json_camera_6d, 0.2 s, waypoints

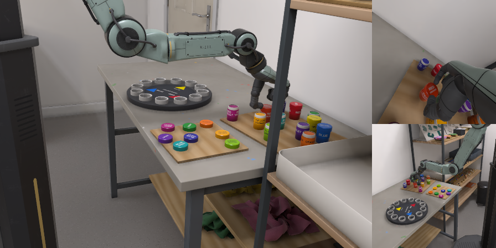R 272 -49 1232, -1 92 40, 95 -11 29, 21, tips 24 29 128, 27 83 131, 8 54 76, -13 52 67. Base. Camera 1273, 3 -92 -39
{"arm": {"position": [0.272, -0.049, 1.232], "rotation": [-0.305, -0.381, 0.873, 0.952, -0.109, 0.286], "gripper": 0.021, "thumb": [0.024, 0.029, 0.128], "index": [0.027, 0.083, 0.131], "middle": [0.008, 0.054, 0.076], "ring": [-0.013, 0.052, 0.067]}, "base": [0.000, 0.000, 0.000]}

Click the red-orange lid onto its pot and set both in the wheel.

{"arm": {"position": [0.268, -0.031, 1.238], "rotation": [-0.305, -0.376, 0.875, 0.952, -0.089, 0.294], "gripper": 0.006, "thumb": [0.025, 0.053, 0.119], "index": [0.028, 0.059, 0.120], "middle": [0.008, 0.054, 0.076], "ring": [-0.013, 0.052, 0.067]}, "base": [0.000, 0.000, 0.001]}
